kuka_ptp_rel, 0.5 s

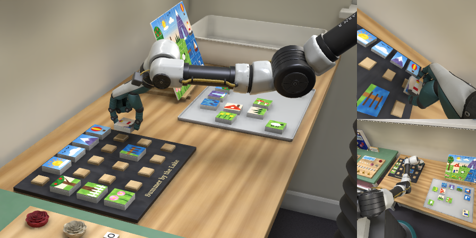R joints 36 19 55 -2 -59 29, 599 -464 58, -1 0 -100, 82 -58 -1, 29, tips 15 17 124, 15 77 125, 6 45 65, -10 42 57, -22 41 52. Torso joints 399. Base. Camera 687 871 686, -15 -90 -42, -99 15 3

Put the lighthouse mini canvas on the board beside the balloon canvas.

PTP_REL {A1 3.27, A2 -0.66, A3 -6.23, A4 1.21, A5 3.97, A6 -4.11}
GRIP(14.4)
